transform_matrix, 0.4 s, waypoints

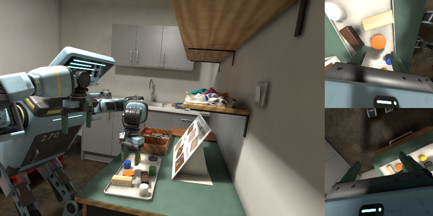R 352 -97 1028, 0 0 -100, 0 100 0, 110. L 552 20 885, -1 1 -100, -99 13 1, 67. Base. Camera 959 -644 1259, -37 92 -15, 92 39 9
right matrix: -1.000 0.000 0.000 0.352 0.000 1.000 -0.001 -0.097 0.000 -0.001 -1.000 1.028; gripper: 0.110
left matrix: -0.129 -0.992 -0.009 0.552 -0.992 0.129 0.006 0.020 -0.005 0.010 -1.000 0.885; gripper: 0.067
base: 0.000 0.000 0.000

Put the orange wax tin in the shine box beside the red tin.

right matrix: -1.000 0.000 0.001 0.352 0.000 1.000 0.000 -0.097 -0.001 0.000 -1.000 1.028
left matrix: -0.130 -0.992 -0.004 0.555 -0.992 0.130 0.004 0.013 -0.003 0.005 -1.000 0.873
